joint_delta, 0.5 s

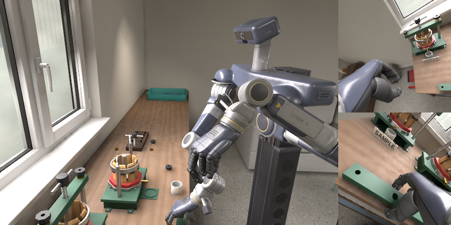R joints -31 42 -65 61 1 -91 102, 389 158 16, 0 0 -100, 96 -29 0, 58, tips 15 11 125, 23 83 125, 7 83 125, -10 40 66, -21 40 59. L joints 92 91 -56 114 85 -89 31, 396 381 404, 0 0 -100, -98 -17 0, 16, tips 15 -31 125, 24 -63 125, 6 -63 125, -10 -41 66, -21 -39 60. Torso joints 608. Base. Camera 590 855 735, -20 -93 -31, -98 21 1

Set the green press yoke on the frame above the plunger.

R500501500500500499500482t500510500i500490500m500490500r500500500l500500499 L500500500500500500500501t500499500i500500500m500499500r500500500l500500500 B500500500
